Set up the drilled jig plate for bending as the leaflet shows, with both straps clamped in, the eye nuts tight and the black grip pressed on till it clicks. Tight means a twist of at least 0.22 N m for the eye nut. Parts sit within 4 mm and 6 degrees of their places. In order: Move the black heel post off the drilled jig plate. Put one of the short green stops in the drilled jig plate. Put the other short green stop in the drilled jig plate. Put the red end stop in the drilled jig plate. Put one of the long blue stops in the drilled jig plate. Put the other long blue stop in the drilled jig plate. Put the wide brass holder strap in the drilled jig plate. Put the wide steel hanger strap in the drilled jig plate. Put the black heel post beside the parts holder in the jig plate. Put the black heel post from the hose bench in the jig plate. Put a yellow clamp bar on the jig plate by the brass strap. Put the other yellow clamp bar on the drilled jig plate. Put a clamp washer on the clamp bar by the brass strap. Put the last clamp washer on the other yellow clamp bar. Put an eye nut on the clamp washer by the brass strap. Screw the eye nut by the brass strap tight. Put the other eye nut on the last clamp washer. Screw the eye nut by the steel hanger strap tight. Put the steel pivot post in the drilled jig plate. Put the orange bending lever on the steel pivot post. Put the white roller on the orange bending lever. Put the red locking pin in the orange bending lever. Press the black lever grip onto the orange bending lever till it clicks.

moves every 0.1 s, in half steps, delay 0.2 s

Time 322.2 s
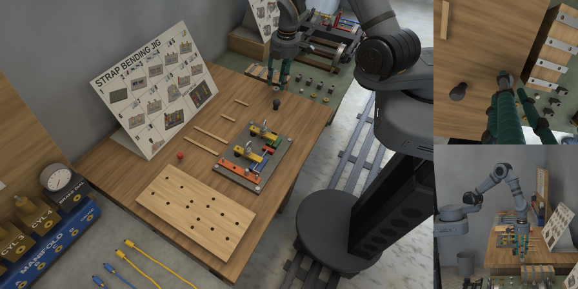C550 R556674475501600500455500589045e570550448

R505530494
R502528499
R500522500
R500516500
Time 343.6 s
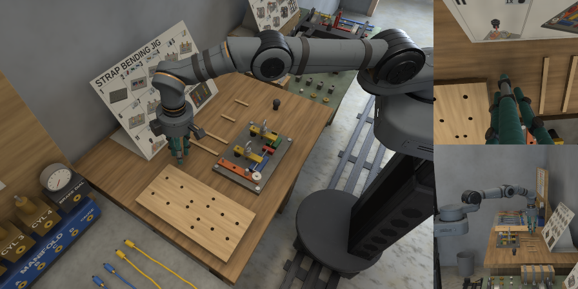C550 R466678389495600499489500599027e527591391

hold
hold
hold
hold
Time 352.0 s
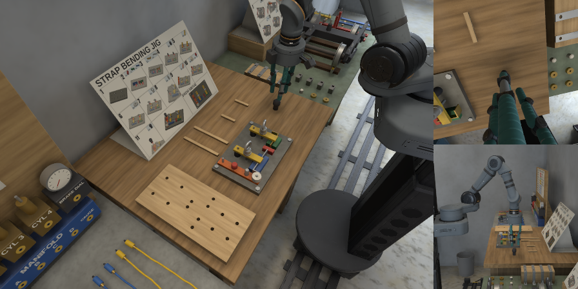C550 R552667450500600500506500600039e569541429

hold
hold
R500516500
R498534501
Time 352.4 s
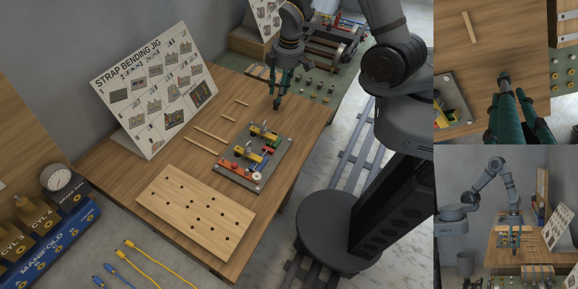C550 R552668450500600500506500600039e569541429

R499540503
R499538503
R500532500
R500526500
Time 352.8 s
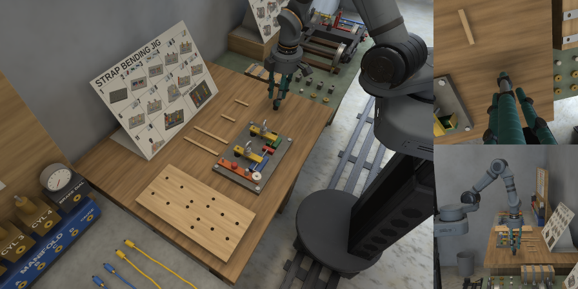C550 R552676450500600500506500600039e565547434

R500514500
hold
hold
R500500500500500500478
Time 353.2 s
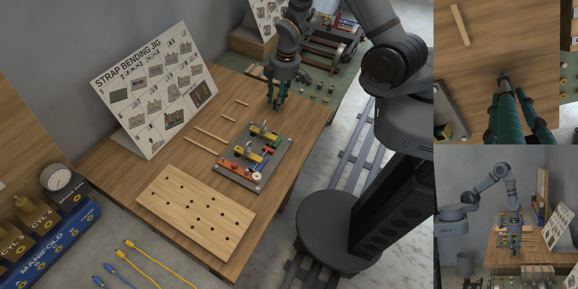C550 R552679450500600500506500600039e564550435

R500500500
hold
hold
hold
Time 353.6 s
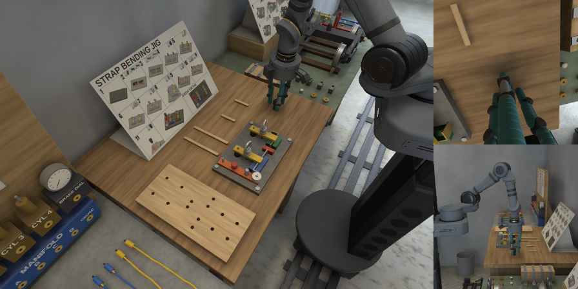C550 R552679450500600500506500600029e564550435

hold
hold
hold
hold
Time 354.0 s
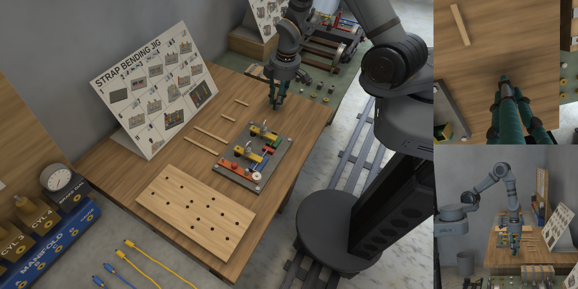C550 R552679450500600500506500600026e564550435

hold
R500478500
R499458498
R494450492
R485452479
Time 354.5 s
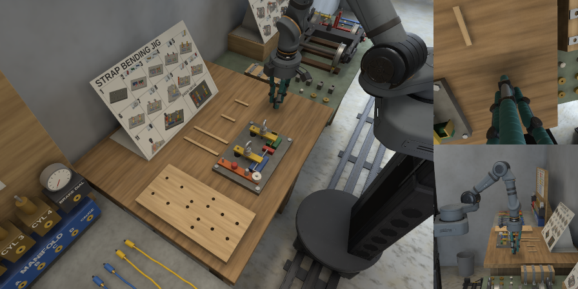C550 R552673450500600500506500600026e566546433

R464464455
R445478431
R433484413
R427484405
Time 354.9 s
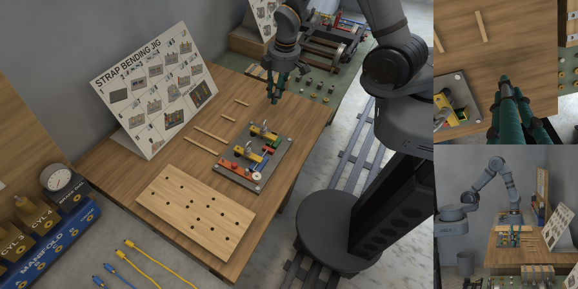C550 R543666438500600500506500600026e565541422

R425482401500498500500
R426482403
R426484403
R424484404
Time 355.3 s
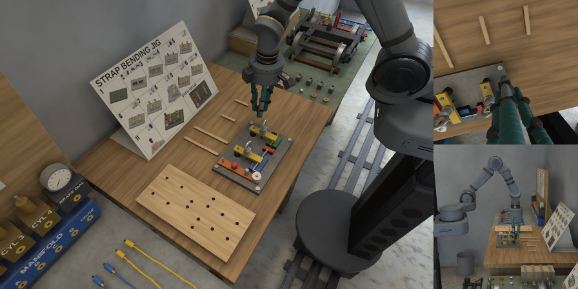C550 R526662417501600501505499600026e559541404

R424484404e480518436
R427484405
R431484411
R438488421
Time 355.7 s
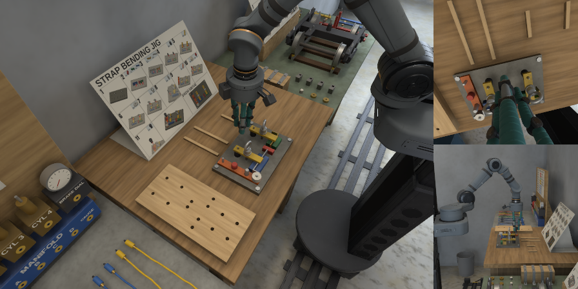C550 R512659398501600501505499600026e554545390

R452502441
R466516458
R482528478
R494534495
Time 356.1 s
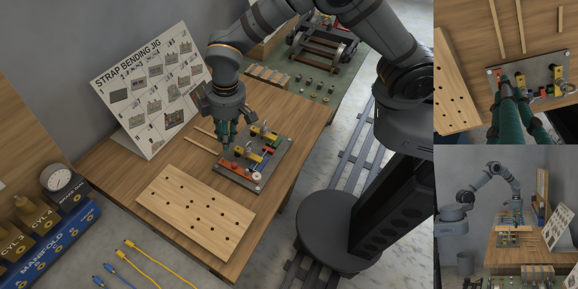C550 R500660383501600501505499600026e548551382

R498530501
R501518502
R501508502
R500506500
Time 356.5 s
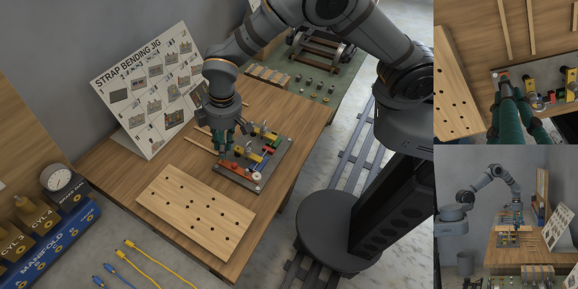C550 R500665383500600500505500600026e546554382

hold
hold
hold
hold
R501502502
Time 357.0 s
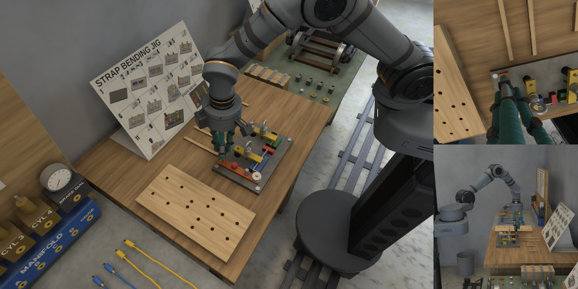C550 R500666383500600500505500600026e545554382

R501506502
R503510501
R502510499
R500510500
R498510501
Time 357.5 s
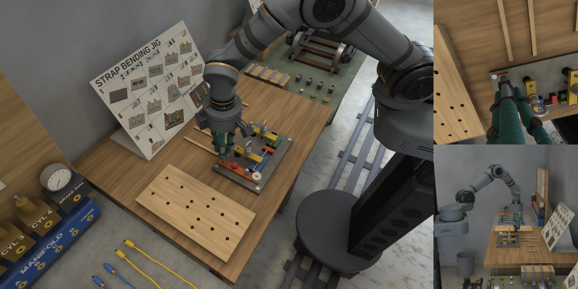C550 R500668383500600500505500600026e545555382

R498510501
R501512502
R501512502
R500510500
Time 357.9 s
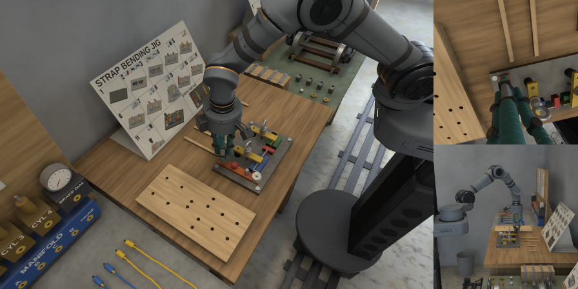C550 R500670383500600500505500600026e544557382

R500510500
R500510500
R500510500
R500512500
